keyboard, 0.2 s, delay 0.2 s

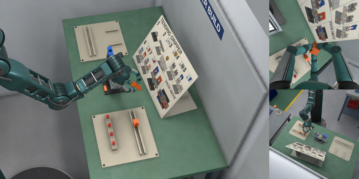R 30 1370 1066, 56 82 12, 70 -39 -60, 19, tips 0 -15 151, 16 9 153, -17 10 152. Base. Camera 1548, 2 80 60, 100 -2 0

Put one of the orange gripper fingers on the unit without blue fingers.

> a28 r10 w24 i2 e12 j12 x15 middle 1 0 0
